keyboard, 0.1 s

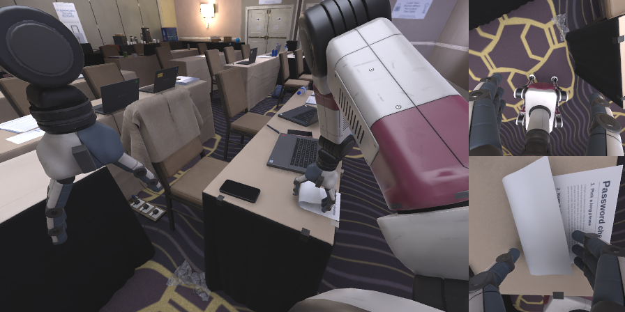R 269 495 477, -7 100 4, 87 9 -48, 81, tips 0 -52 145, 23 46 147, 0 47 147, -23 51 147. L -213 250 230, 0 100 0, 80 0 60, 126, tips 0 76 145, 23 -74 147, 0 -74 147, -23 -74 147. Camera 519, 0 55 83, 100 0 0

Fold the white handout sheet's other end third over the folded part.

R> d2 r3 s1 j1 x5 thumb 0 3 0 index 0 -1 -1 ring 0 -4 0
